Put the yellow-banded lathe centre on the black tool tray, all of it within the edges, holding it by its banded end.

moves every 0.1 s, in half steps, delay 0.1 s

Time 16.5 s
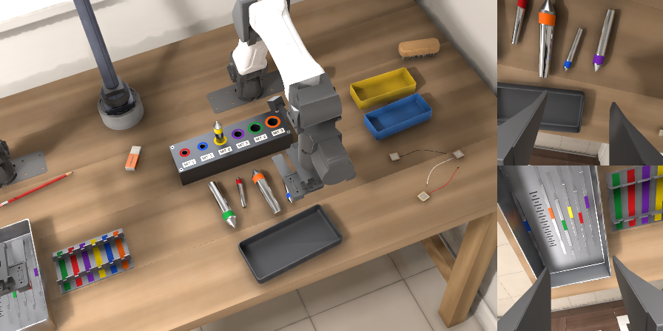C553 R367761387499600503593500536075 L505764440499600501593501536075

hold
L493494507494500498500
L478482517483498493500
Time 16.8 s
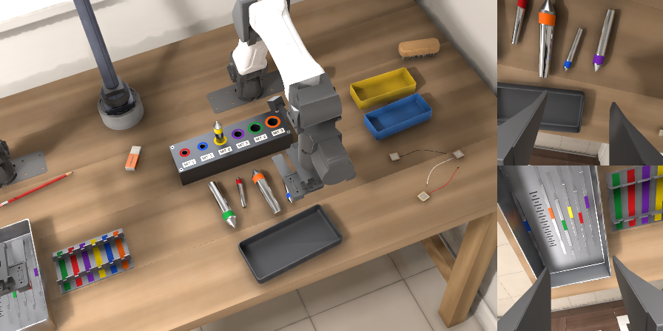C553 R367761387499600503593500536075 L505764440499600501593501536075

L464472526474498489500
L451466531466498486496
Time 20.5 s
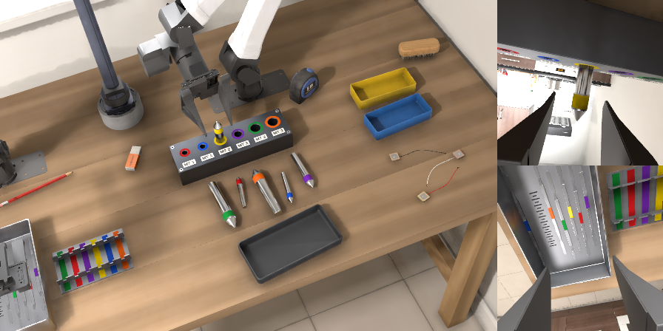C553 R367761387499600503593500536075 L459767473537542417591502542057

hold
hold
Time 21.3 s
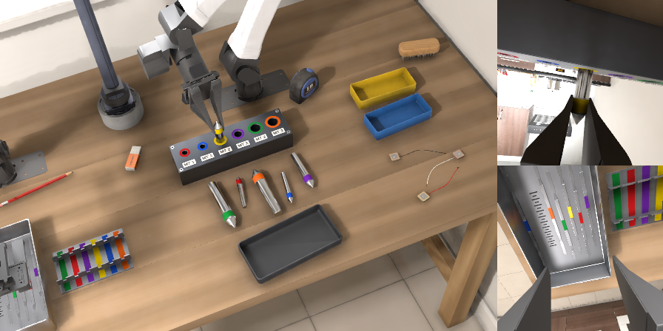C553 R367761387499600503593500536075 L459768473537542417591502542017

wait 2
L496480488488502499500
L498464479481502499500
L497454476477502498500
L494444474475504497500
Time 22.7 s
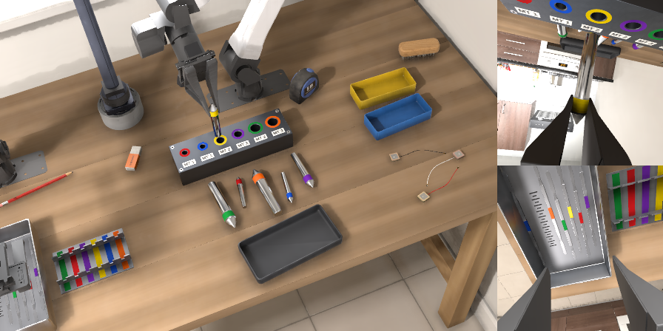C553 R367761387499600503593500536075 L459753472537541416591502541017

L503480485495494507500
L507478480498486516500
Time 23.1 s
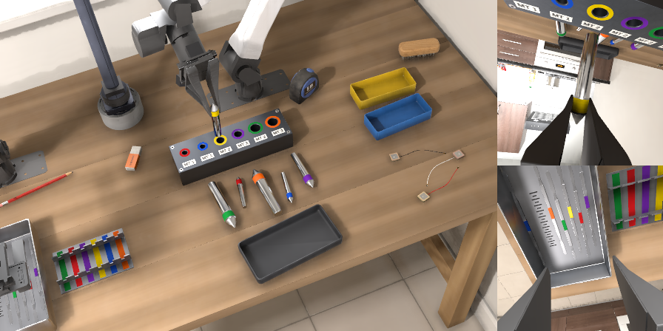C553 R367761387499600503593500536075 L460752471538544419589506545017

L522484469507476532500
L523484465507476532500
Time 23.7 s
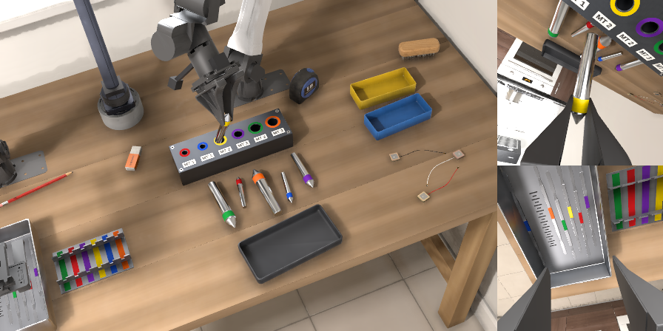C553 R367761387499600503593500536075 L467750462540564434571524566017

L530492450506474533500
L529494445506474533500
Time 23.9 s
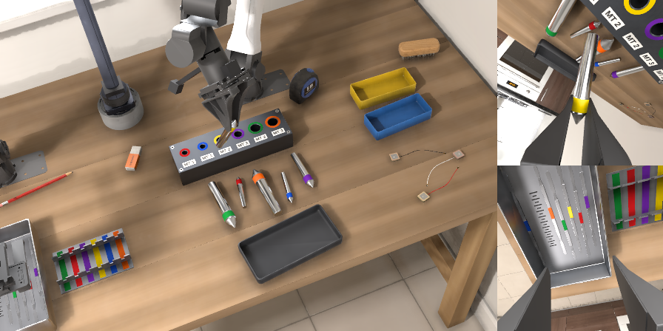C553 R367761387499600503593500536075 L470751458538570440563529573017

L531494441504474532500
L534496441504474532500
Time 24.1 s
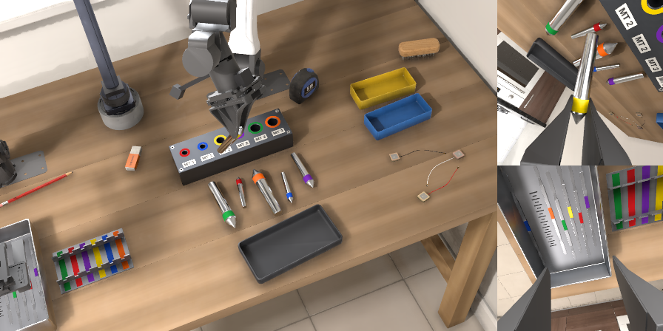C553 R367761387499600503593500536075 L473751455535576445555531577017

L537498440503472534500
L537500440503472534500
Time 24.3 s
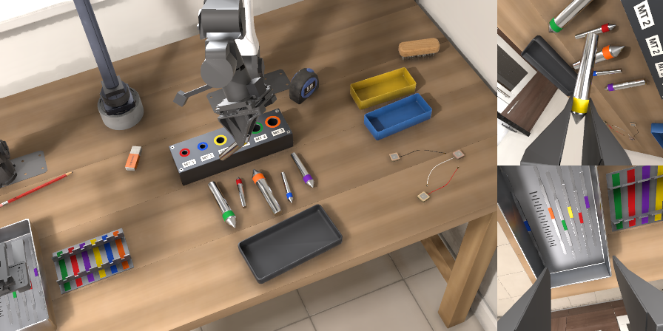C553 R367761387499600503593500536075 L477753449530582452544533584017

L537504440504472532500
L535506439505472531500
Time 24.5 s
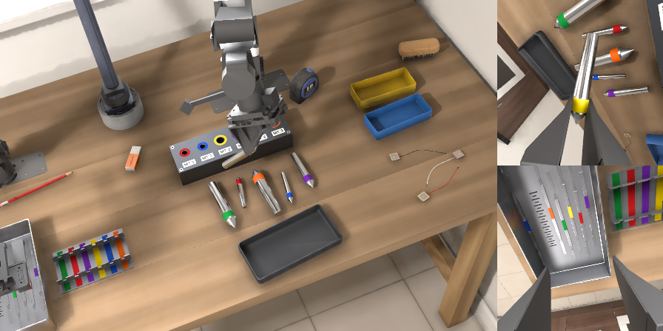C553 R367761387499600503593500536075 L480754444524587457532535588017

L533508443507474532500
L534510445507474532500
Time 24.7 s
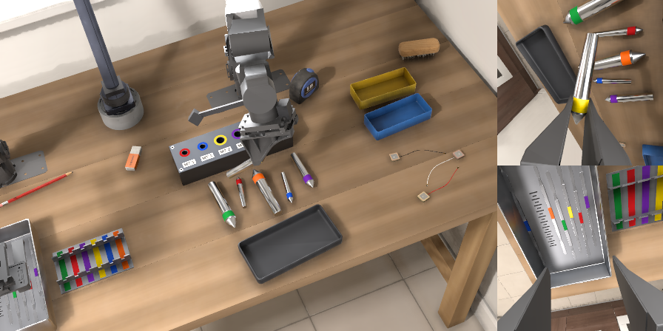C553 R367761387499600503593500536075 L484755439519591462520534592017

L532514447507476532500
L532516447507476532500
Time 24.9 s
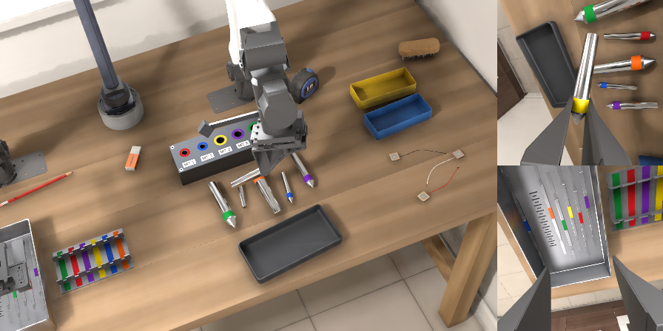C553 R367761387499600503593500536075 L487757434512594467509532594017

L530516447507476532500
L528518449507476532500
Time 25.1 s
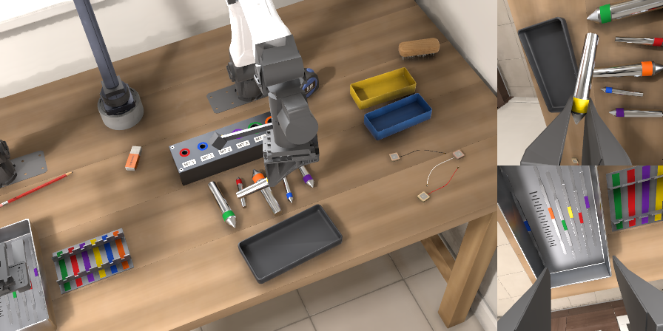C553 R367761387499600503593500536075 L491760429504596471498529596017

L526520452509476533500
L522524455509474533500
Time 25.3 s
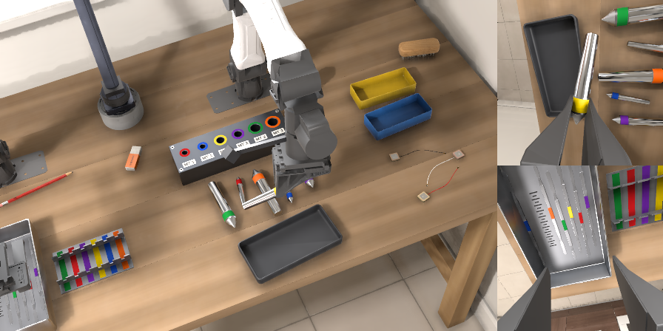C553 R367761387499600503593500536075 L493762426499596473490527596017

L519524459509474533500
L516524463507476535500
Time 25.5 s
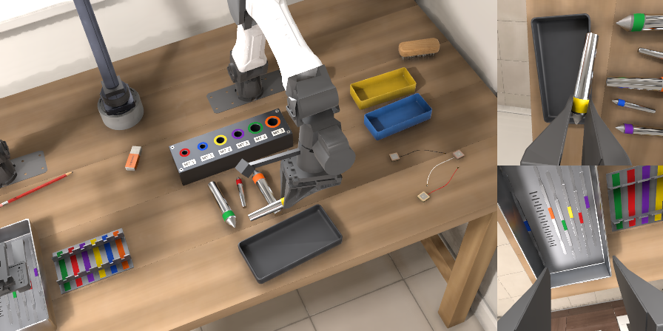C553 R367761387499600503593500536075 L496766421489597477477520595017

L514524466509478533500
L511522471506480529500
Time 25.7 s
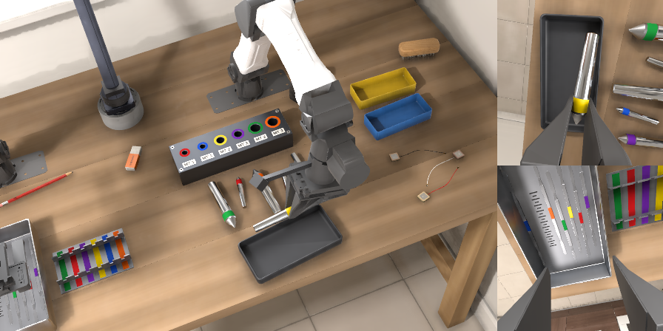C553 R367761387499600503593500536075 L498769418480596480467513594017

L506516477504482525500
L504510483502486521500
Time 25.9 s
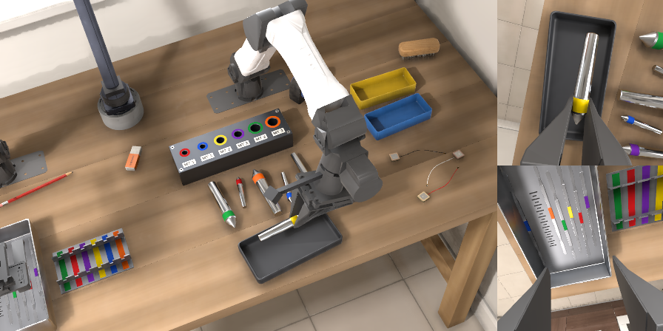C553 R367761387499600503593500536075 L500773415473595482460507591017

L501500488
hold
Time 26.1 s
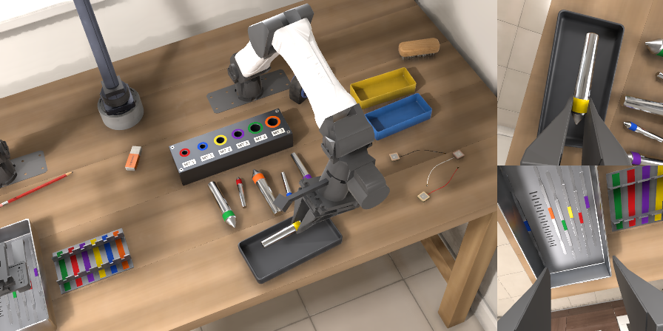C553 R367761387499600503593500536075 L501775414468593482455502589017

L496488495497498505500
hold
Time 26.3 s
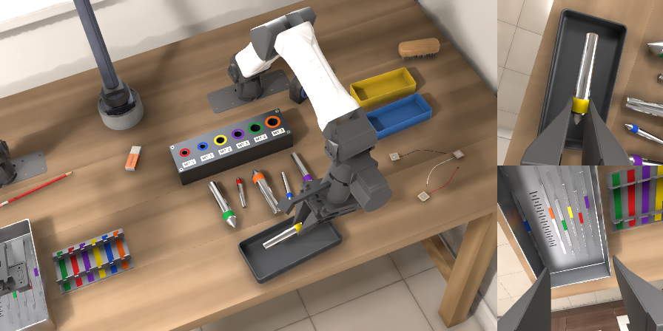C553 R367761387499600503593500536075 L501775413468593482454502589017

L495492497
L495504497498500506500
L496516495497500508500
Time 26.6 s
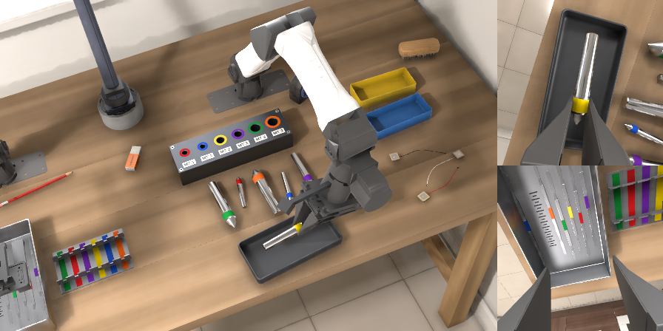C553 R367761387499600503593500536075 L501775413468593482454501589017

L496528495499500509500
L497532498497500508500
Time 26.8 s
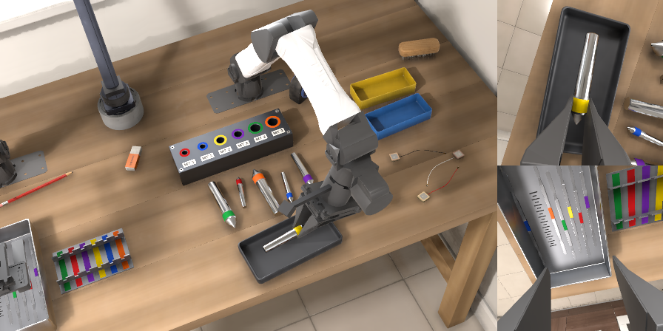C553 R367761387499600503593500536075 L501778413467593482454501589017

L497530498497500508500
L495524497
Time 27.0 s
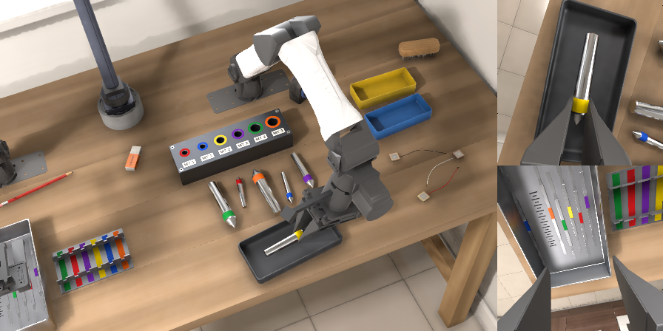C553 R367761387499600503593500536075 L501783413465592482454500589017

L497520498498500503500
L499516502500500503500
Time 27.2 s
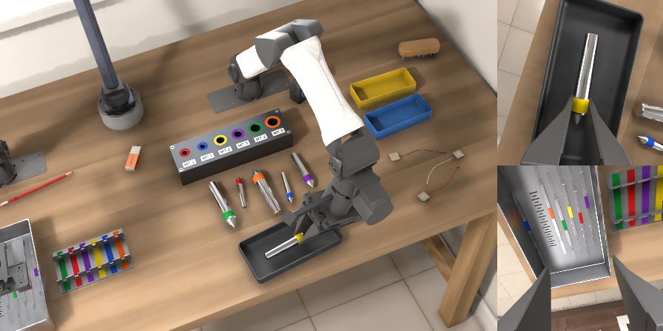C553 R367761387499600503593500536075 L501786413465592483454499589017

L499508502
hold
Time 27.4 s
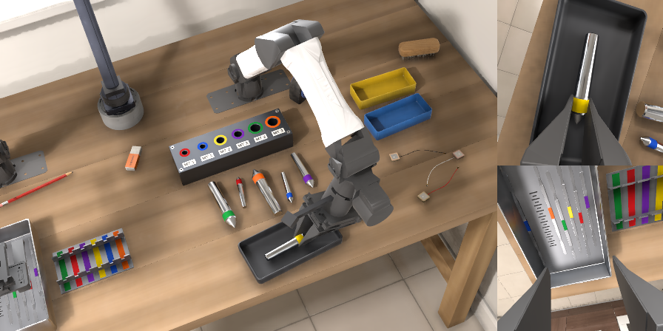C553 R367761387499600503593500536075 L501787414465592483454499589017

hold
L497506500500500503519
hold
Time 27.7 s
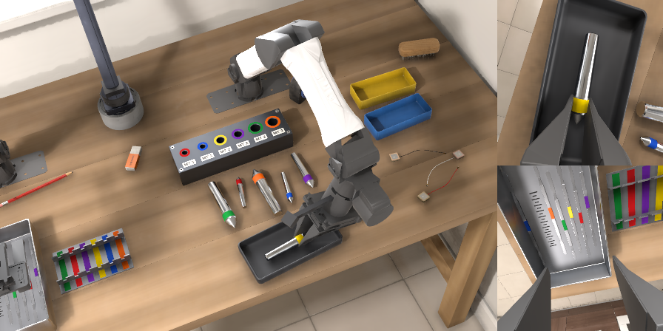C553 R367761387499600503593500536075 L501787414465592483454499589017

hold
hold
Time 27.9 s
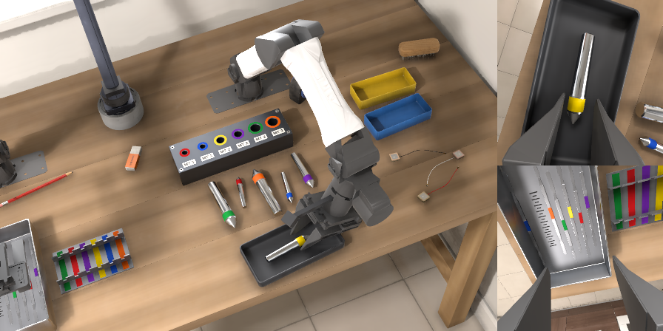C553 R367761387499600503593500536075 L501786414464592483454499589036

L500498500
L500478497
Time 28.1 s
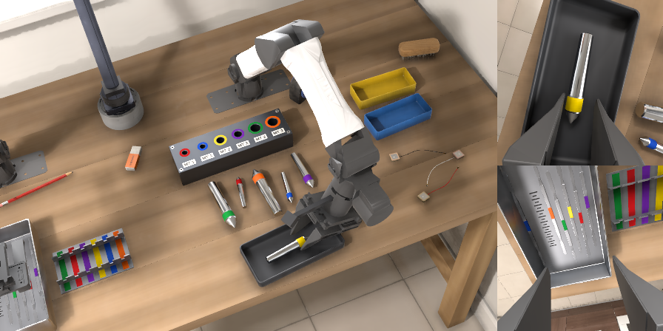C553 R367761387499600503593500536075 L501786414464592483454499589036

L502454497
L502428497
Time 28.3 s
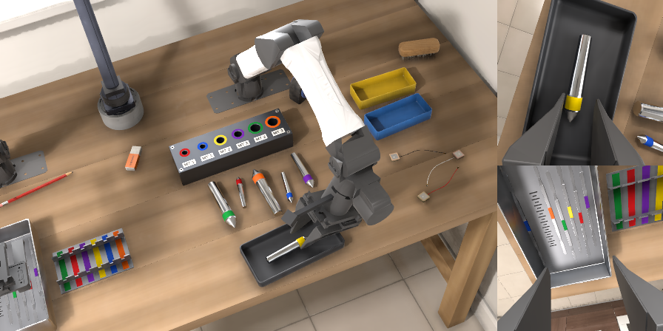C553 R367761387499600503593500536075 L501784414464592484454498589036

L498410506
L497404518
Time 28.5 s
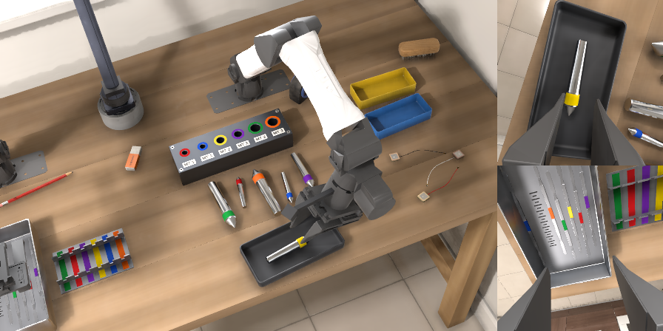C553 R367761387499600503593500536075 L500779414463592484454497589036

L490416528497500500539
L491434533
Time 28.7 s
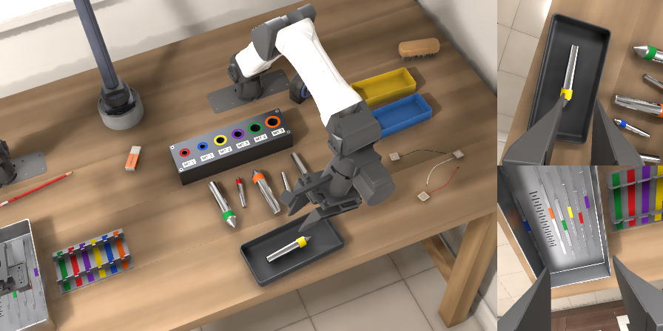C553 R367761387499600503593500536075 L500768416464592484454498589038

L494458530
L496480519
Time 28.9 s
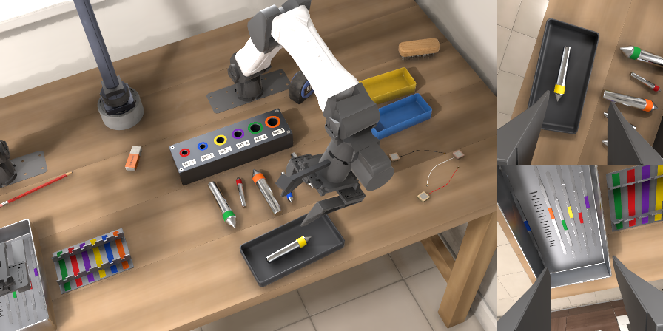C553 R367761387499600503593500536075 L499763419464592483454498589075

hold
hold
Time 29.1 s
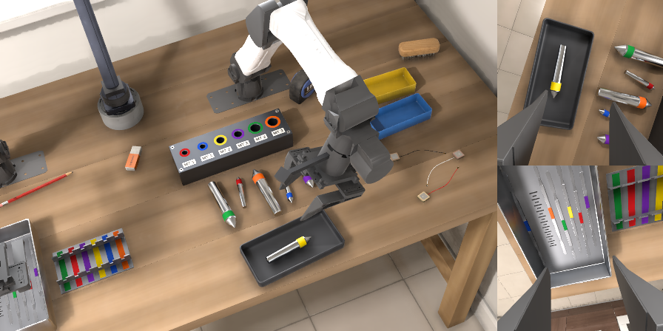C553 R367761387499600503593500536075 L499762420464592483454498589075

hold
hold
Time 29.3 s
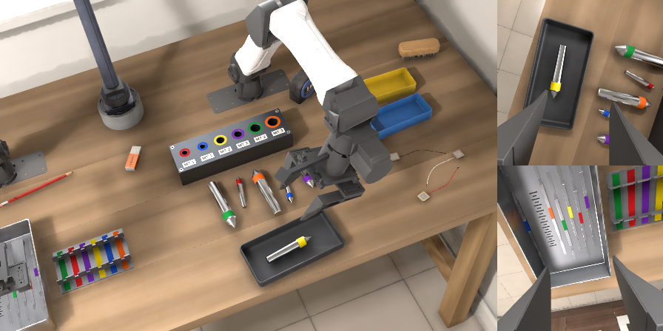C553 R367761387499600503593500536075 L499762420464592483454498589075

hold
hold
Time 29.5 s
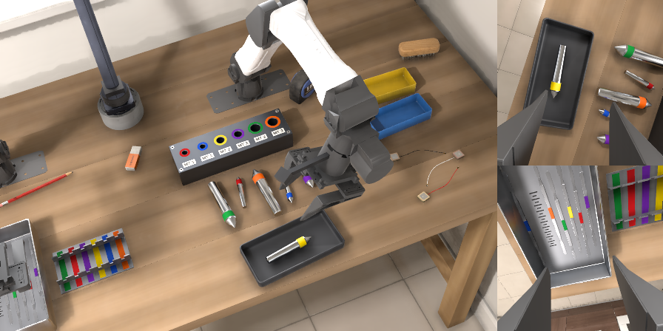C553 R367761387499600503593500536075 L499762420464592483454498589075

hold
hold
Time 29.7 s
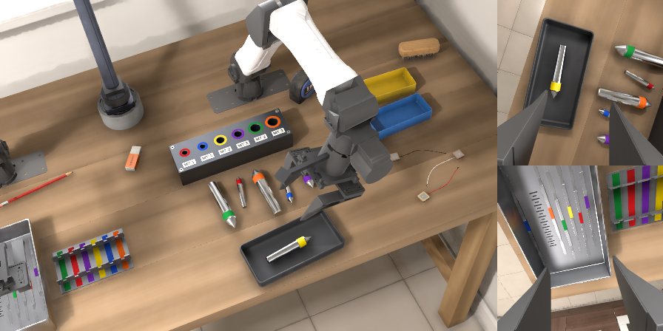C553 R367761387499600503593500536075 L499762420464592483454498589075

hold
hold
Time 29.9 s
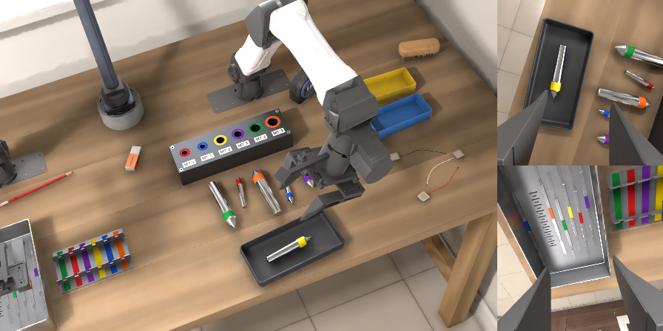C553 R367761387499600503593500536075 L499762420464592483454498589075

done
